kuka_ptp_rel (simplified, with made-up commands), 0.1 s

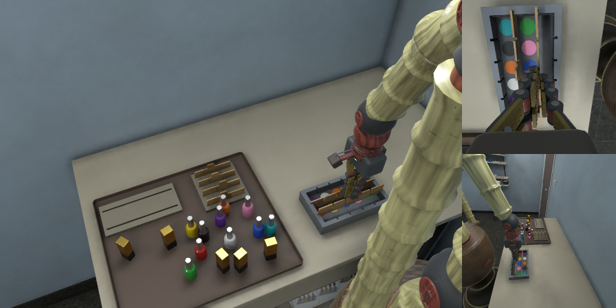R joints -8 0 39 117 -2 22 78, 412 50 93, 2 -1 -100, -93 -37 -1, 2. Torso joints 254. Base. Camera -234 344 1011, 65 2 -76, -1 -100 -3

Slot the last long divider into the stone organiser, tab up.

PTP_REL {A1 0.10, A2 0.04, A3 0.06, A4 0.01, A5 0.05, A6 -0.11, A7 -0.15}
GRIP(0.0)
